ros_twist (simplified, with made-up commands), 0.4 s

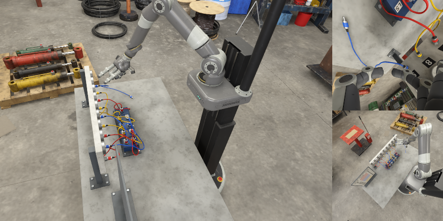R 523 -427 1038, 52 -6 -85, 73 55 41, 18, tips 0 -22 158, 30 125 157, 0 20 160, -30 124 157. Base. Camera 730 867 1989, -32 -65 -69, -93 37 8

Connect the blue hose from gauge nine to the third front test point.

twist: {linear: {x: -0.051, y: 0.000, z: -0.004}, angular: {x: 0.00, y: 0.20, z: -1.13}}
gripper: {position: 0.018}
thumb: {thumb_x: 0.000, thumb_y: 0.000, thumb_z: 0.000}
index: {index_x: 0.000, index_y: 0.000, index_z: 0.000}
middle: {middle_x: 0.000, middle_y: 0.000, middle_z: 0.000}
ring: {ring_x: 0.000, ring_y: 0.000, ring_z: 0.000}
cmd_vel: {linear: {x: 0.000, y: 0.000}, angular: {z: 0.000}}
